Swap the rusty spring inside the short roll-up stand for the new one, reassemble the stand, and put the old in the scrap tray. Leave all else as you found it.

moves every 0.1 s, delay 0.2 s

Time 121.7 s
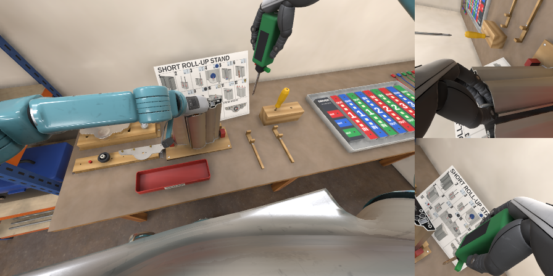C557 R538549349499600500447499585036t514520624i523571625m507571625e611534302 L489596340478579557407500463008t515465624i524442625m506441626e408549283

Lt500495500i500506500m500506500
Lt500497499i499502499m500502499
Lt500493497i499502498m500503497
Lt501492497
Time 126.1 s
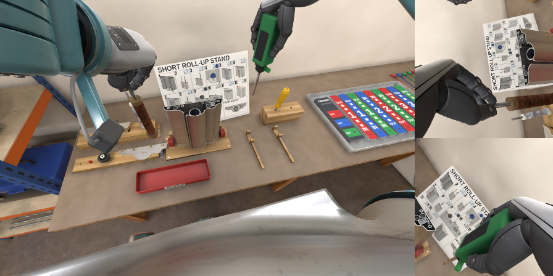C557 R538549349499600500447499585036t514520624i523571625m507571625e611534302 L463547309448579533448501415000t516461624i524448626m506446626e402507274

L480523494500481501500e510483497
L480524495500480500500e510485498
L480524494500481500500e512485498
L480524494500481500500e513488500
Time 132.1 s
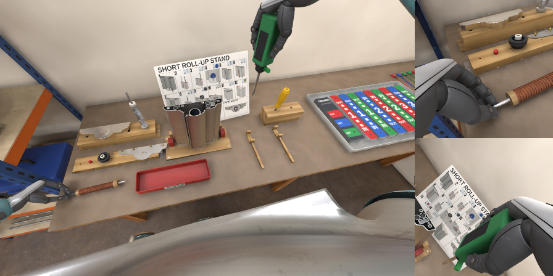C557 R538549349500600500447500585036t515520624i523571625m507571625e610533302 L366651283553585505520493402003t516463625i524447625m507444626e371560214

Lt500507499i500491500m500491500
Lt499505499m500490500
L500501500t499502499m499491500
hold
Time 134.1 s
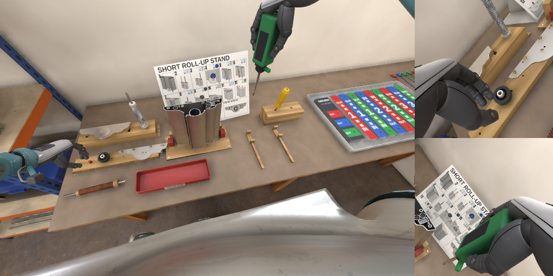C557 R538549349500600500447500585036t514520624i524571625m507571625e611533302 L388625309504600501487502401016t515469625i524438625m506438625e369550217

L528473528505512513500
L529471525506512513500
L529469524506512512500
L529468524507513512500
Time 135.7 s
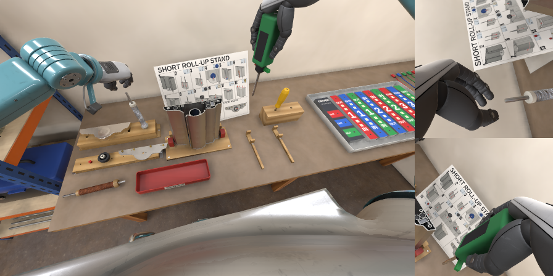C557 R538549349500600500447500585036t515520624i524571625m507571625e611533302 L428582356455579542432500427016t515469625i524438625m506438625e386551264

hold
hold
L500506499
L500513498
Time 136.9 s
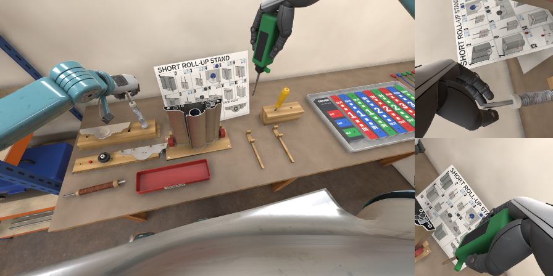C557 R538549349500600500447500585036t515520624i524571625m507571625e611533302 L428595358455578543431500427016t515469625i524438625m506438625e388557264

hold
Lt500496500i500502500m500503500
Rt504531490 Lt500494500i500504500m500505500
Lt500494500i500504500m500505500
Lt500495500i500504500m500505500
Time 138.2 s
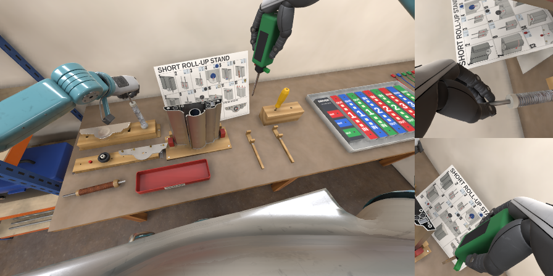C557 R538549349500600500447500585036t516520624i524571626m507571625e611533302 L428595358455579543431501427001t515460625i524442626m507446625e388558264

L500492500t500493498
L500488500
L501484499m500501500
L502479499500501500500
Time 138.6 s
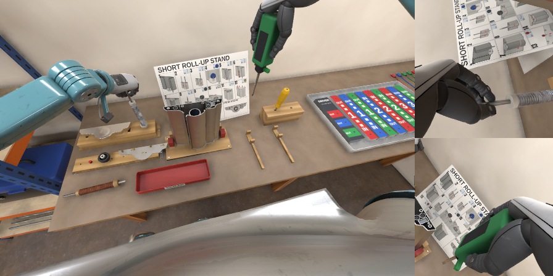C557 R538549349500600500447500585036t516520624i524571626m507571625e611533302 L428593358455579543431500427000t515460624i524443625m506447625e388557264

L503474498500502500500
L504469496500503500500e496482502
L505465495500505500500
L507460494500507500500
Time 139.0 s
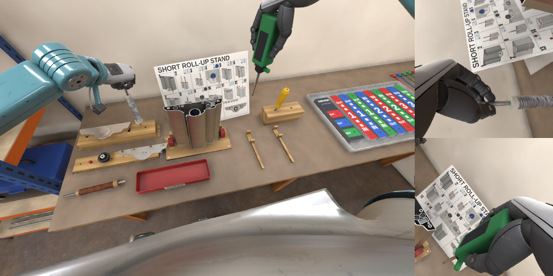C557 R538549349500600500447500585036t516520624i524571626m507571625e611533302 L429583358456579544430501429000t515459624i524443625m506447625e387553265

L510457492500507500500
Ri497483495m499484494 L512455491500508500500
L515455489500510500500
L518456488500509500500
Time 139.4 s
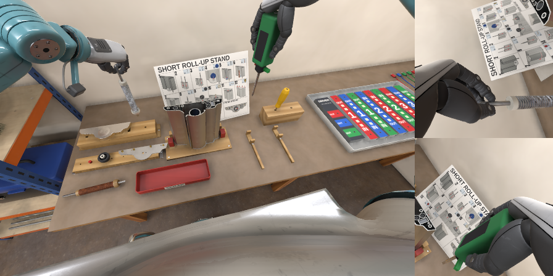C557 R538549349500600500447500585036t516520624i524571625m507571625e611533302 L433566355461579548423501436000t515459624i524443625m506447625e386545266

L521458487500508500500
L525462486500507500500
L528466485500505500500e509479509
L531472486499504500500e512480511
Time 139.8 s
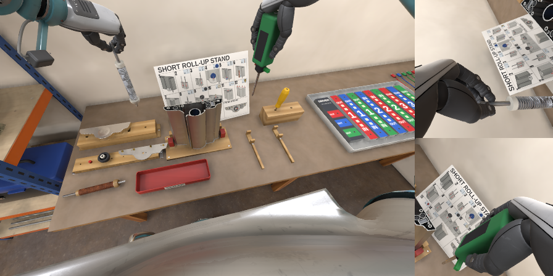C557 R538549349500600500447500585036t516520624i523571625m507571625e611533302 L441547350468578553415501447000t514459624i524443625m506447625e387536268

L534477486499504500500e516482513
L538483488500504500500e518485514
L540488488501503500500
L541494490500503500500
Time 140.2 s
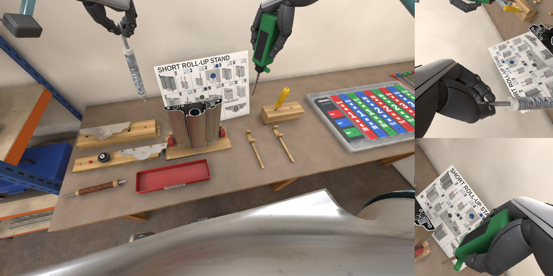C557 R538549349500600500447500585036t516520624i523571625m507571625e611533302 L455536344471579554412500452000t514459624i524443625m506447625e392528273

Rt502531490 L542496492500504500500
L541500493500505500500
L539502494500505500500
L534503495500504499500
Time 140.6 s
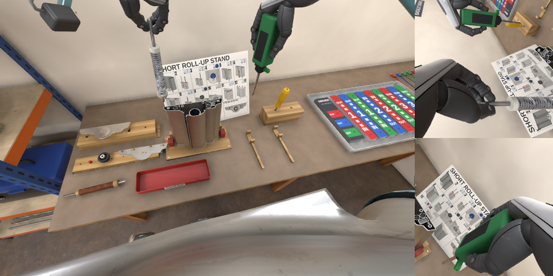C557 R538549349500600500447500585036t515520624i523571625m507571625e611533302 L473534340474579556410500457000t514459624i524443625m506447625e402524279

L529502496500503499500
L523502496500502500500
L518502497501502500500t502494498i498506498m500502499
L512502498
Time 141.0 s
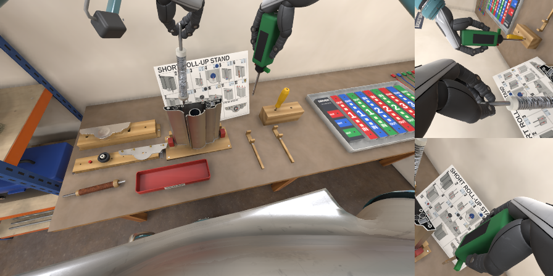C557 R538549349500600500447500585036t515520624i523571625m507571625e611533302 L488535338477579557408501462000t514459624i524443625m506447625e411523285

L508502499
hold
hold
hold
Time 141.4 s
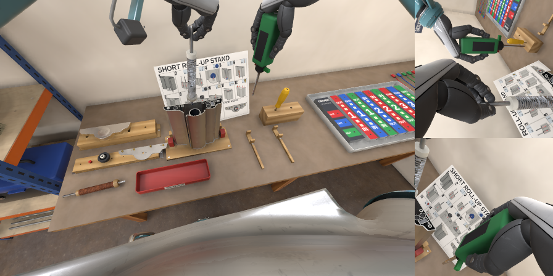C557 R538549349500600500447500585036t515520624i523571625m507571625e611533302 L493536338478579558407501463000t515459624i524443625m506447625e415522286

L500500499
L500502499
L501504499
L501505499
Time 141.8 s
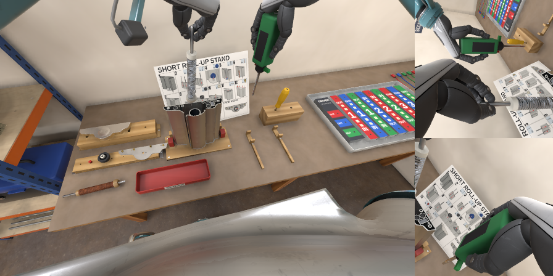C557 R538549349500600500447500585036t515520624i523571625m507571625e611533302 L493536338478579558407501463000t515459624i524443625m506447625e415523286

L501507498
L501509498
L501512498
Rt501531490i499483495 L501514499
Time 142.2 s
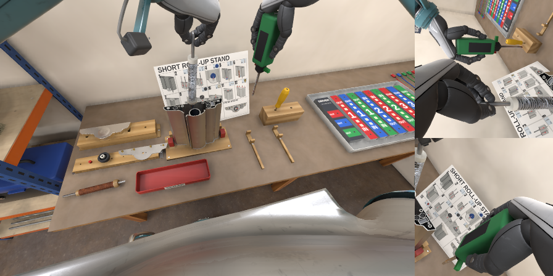C557 R538549349500600500447500585036t515520624i523571625m507571625e611533302 L493539337478578558407501463000t515459624i524443625m506447625e415524287

L501513499
L501512499
L500511499
L500509499
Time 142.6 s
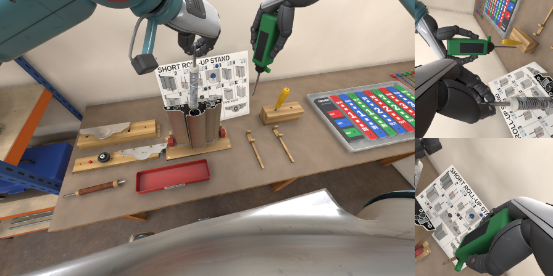C557 R538549349500600500447500585036t514520624i524570625m507571625e611533302 L494545337478578558407501463000t515459624i524443625m506447625e415527287

L500506499
L500505500
hold
hold
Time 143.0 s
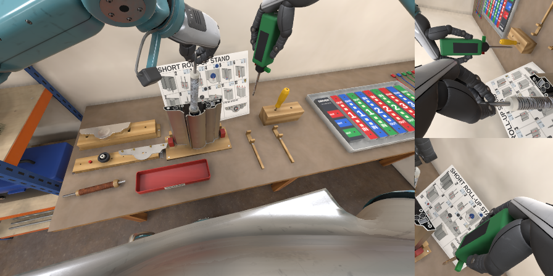C557 R538549349500600500447500585036t514520624i525570625m507571625e611533302 L494549337478578558407501463000t515459624i524443625m506447625e414530287

hold
Rt504531490 L500500500
hold
L500502500e501498500
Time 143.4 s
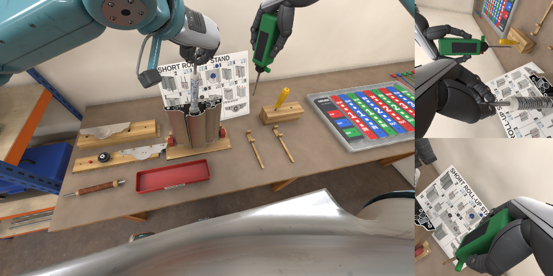C557 R538549349500600500447500585036t514520624i525570625m507571625e611533302 L494549337478578558407501463000t515459624i524443625m506447625e414530287

L501503500e501497500
L501504500
L500505501
L500506501
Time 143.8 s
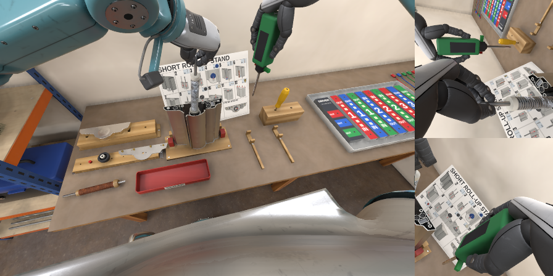C557 R538549349500600500447500585036t515520624i525570625m507571625e611533302 L494550337478579558407501463000t515459624i524443625m506447625e414530287

L500505500
L500504499
L500503499
hold
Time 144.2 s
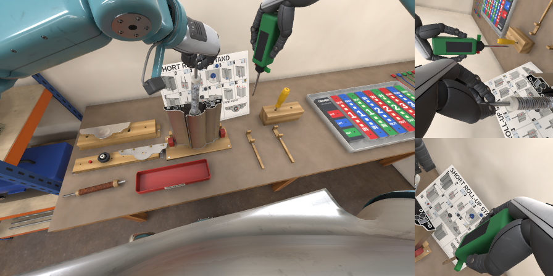C557 R538549349500600500447500585036t515520624i525570625m507571625e611533302 L494553337478579558407501463000t515459624i524443625m506447625e414531287

L500500500
hold
hold
L499504500
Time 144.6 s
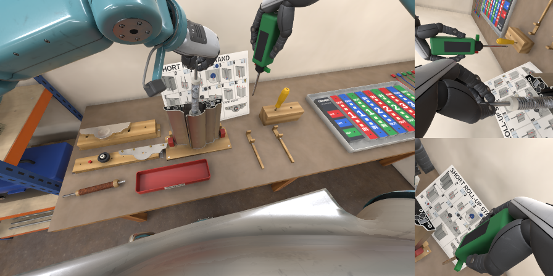C557 R538549349500600500447500585036t515520624i525570625m507571625e611533302 L494554337478578558407501463000t515459624i524443625m506447625e413532287

L497510502
L495516503
L495522504
L494529504
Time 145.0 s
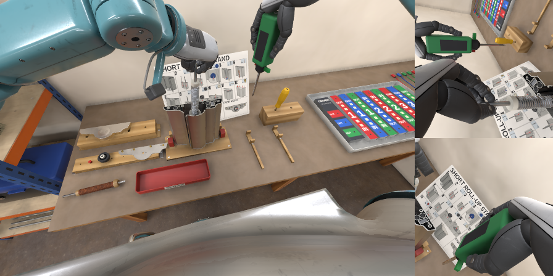C557 R538549349500600500447500585036t515520624i525570625m507571625e611533302 L493557338478579558407501463000t515459624i524443625m506447625e413533287

L494535504
L495539504
L497541503
L498540501
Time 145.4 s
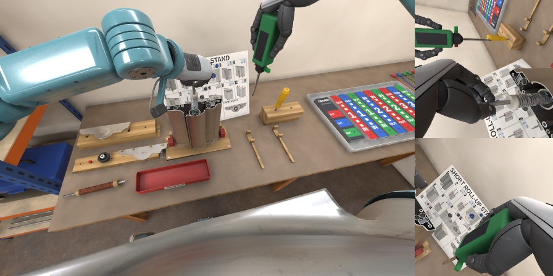C557 R538549349500600500447500585036t515520624i525570625m507571625e611533302 L491570340478579558407501463000t515460624i524443625m506447625e410541285

L499537500
L500531499
L500525499e500511497
L499519499
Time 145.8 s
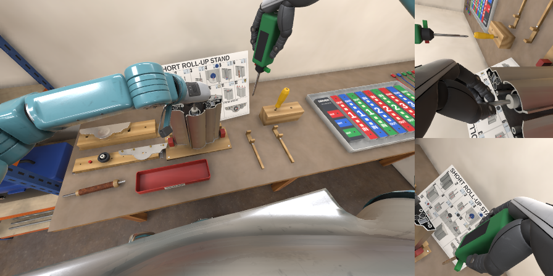C557 R538549349500600500447500585036t515520624i525570625m507571625e611533302 L490587341478579558407501463000t515460624i524443625m506447625e409552283

L498514499t500494498m501501499
Rt504531490i497483495 L497509499
L497505500
L498503500
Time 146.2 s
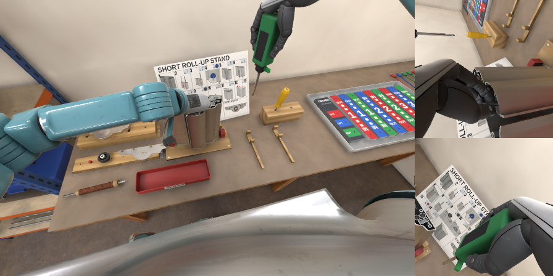C557 R538549349500600500447500585036t515520624i525570625m507571625e611533302 L489595340478578558407501463000t515460625i524443625m506447625e409556282

L499502499t500493498
L499501499m499500500
hold
hold
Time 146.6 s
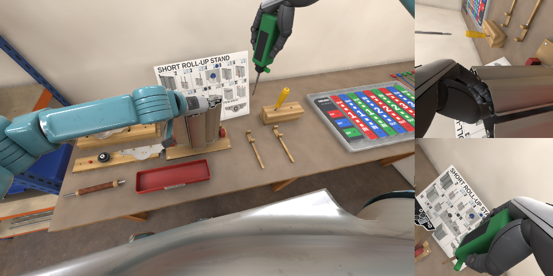C557 R538549349500600500447500585036t515520624i524571625m507571625e611533302 L489596340478578558407501463000t515460625i523443625m507447625e408557281

hold
Lt501497499i500503499
Lt501500500i500499500
Lt500501500m500499500
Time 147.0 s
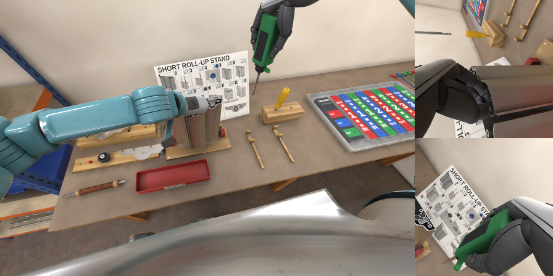C557 R538549349500600500447500585036t515520624i524571625m507571625e611533302 L488596340478578558407501463000t514460625i523443625m506446625e408558281

Lt500501500i500498500m500498500
Lt500502500i500498500m500497500
Lt500503500i500497500m500497500
L500500500t500507500i500494500m500493500
Li500496500
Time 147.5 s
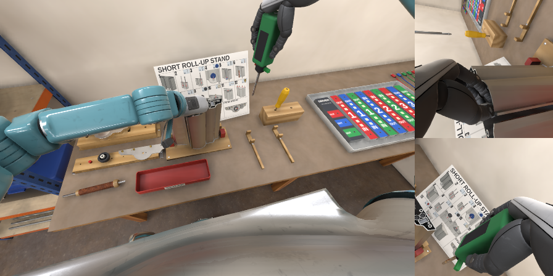C557 R538549349500600500447500585036t515520624i524571625m507571625e611533302 L488596340478578558407501463005t514462625i524441625m506444625e408558281

Li500499500
Li500501500
L500497500
L500492500t501500500
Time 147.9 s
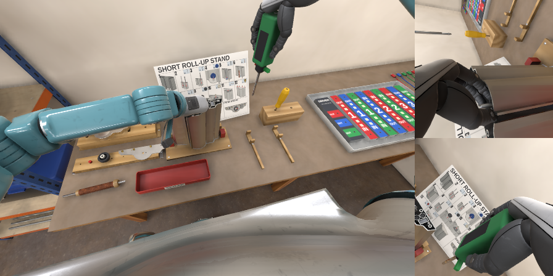C557 R538549349500600500447500585036t515520624i524571625m507571625e611533302 L488596340478578558407501463016t514469625i524437625m506438625e408558281

L500486500498500500500
L501481501496500499500
L501479503494500498500
L501481504490500496500
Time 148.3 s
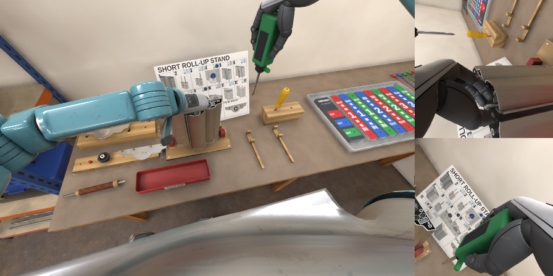C557 R538549349500600500447500585036t515520624i524571625m507571625e611533302 L488593340478579557407501463016t515469625i524438625m506437625e408556281

L502482505486500494500
L503483506483500493500
L503485507482500493500
L503485507482500493500
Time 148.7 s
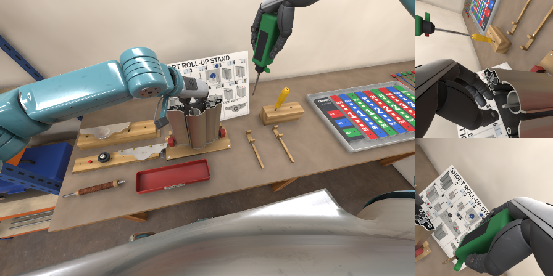C557 R538549349500600500447500585036t515520624i524571625m507571625e611533302 L489585341483588545407501463016t515469625i524438625m506437625e409549284

L503485507482500493500
Rt502531491 L503485507482500493500
L503487506484500493500
L503490504488500495500
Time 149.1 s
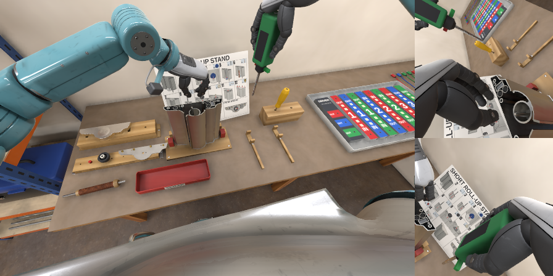C557 R538549349500600500447500585036t515520624i524571625m507571625e611533302 L491579344492598520407500463016t515469625i524438625m506437625e414545287

L502494502493500497500
L500498501497500499500
hold
L500500500
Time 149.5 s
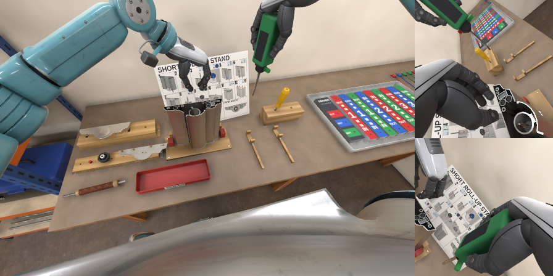C557 R538549349500600500447500585036t515520624i524571625m507571625e611533302 L493574345500600501407501463016t515469625i524438625m506437625e420543289

hold
Lt500501500i500498501m500501500
Lt500510502i500487503m500508494
Lt499525502i497472502m499518476
Lt500536499i496464498m500519459
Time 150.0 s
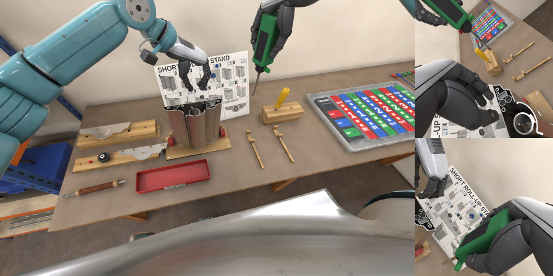C557 R538549349500600500447500585036t515520624i524571625m507571625e611533302 L492574345500600500407500463017t515469625i524436626m506438625e420543289

Lt501533496i493471495m500509461
Lt501521496i494484496m501501478
Lm501500492
Lm501499495
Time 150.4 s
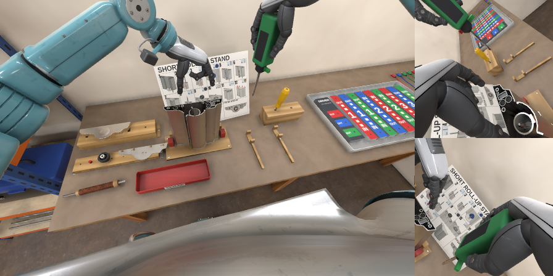C557 R538549349500600500447500585036t515520624i524571625m507571625e611533302 L492574345500600501407500463064t515506624i518398625m506458581e420543289

Lm500499496
L494501498t500490501i500505501
L484502495500501500500t500488502i500511502
L471504490500503500500t500487501i500512501
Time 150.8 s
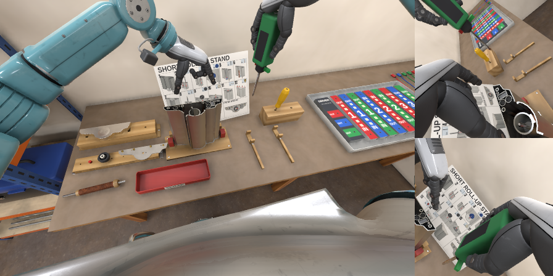C557 R538549349500600500447500585036t515520624i524571625m507571625e611533302 L492574345500600501407500463072t515512623i516395624m506456575e420543289

L459505486500504500500t500488500i500513500e465506484
L451506483500505500500t500490500i500511500e460505479
L449506483499505500500t500497500i500501500
L450507483499505500500t500495500i500505500m500500499
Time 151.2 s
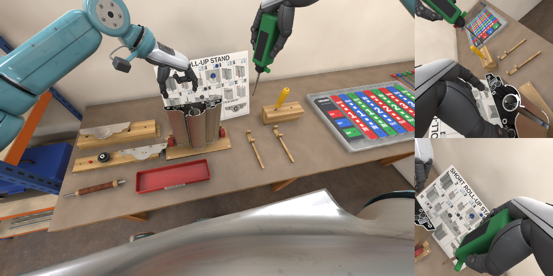C557 R538549349500600500447500585036t515520624i524571625m507571625e611533302 L478576340500600501406501467047t516495625i516411625m506456574e410545285

L451508483499505500500t500499500i500502500m501500500
L451511484500504500500t500497500i500505500m500500501
L452515486t500497500i500503500m500500501
L453520489499502501500
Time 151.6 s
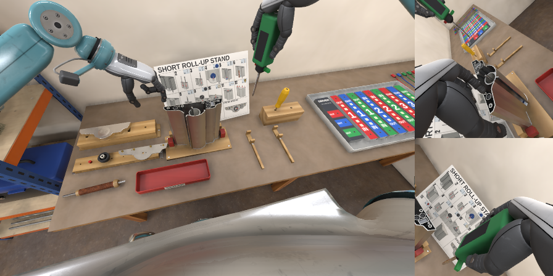C557 R538549349500600500447500585036t515520624i524571625m507571625e611533302 L457580333501600501403501474040t516491625i516416625m506456574e395549274

L455524491499501501500t499500500i500502500
L455527491t500496500i500506500m500500498e483506476
L455528491t500501500i500501500m500500499
L455528491t501495500i500504500m500500499
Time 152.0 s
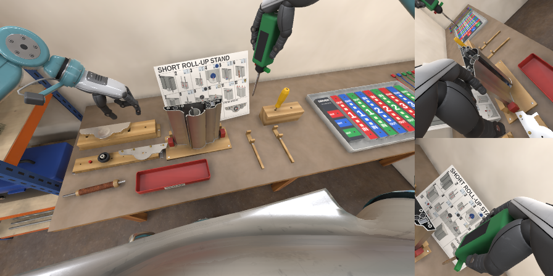C557 R538549349500600500447500585036t515520624i524571625m507571625e611533302 L436589328500600501403501476036t515489625i516419626m506456575e385553263

L456528492t500501500i499497500m500500501
L456528492
L455528492t500502500
L458530492i500499500
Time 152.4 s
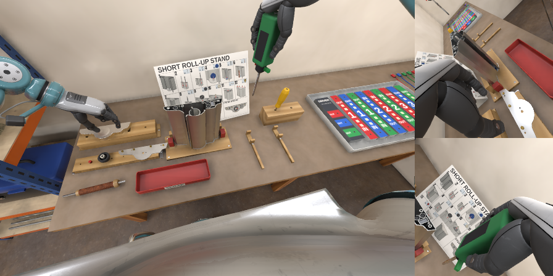C557 R538549349500600500447500585036t515520624i524571625m507571625e611533302 L417601324501600500403501476033t515487625i515421626m506456574e379556253

L463534493
L469539495
L476544497e507511504
L482542498
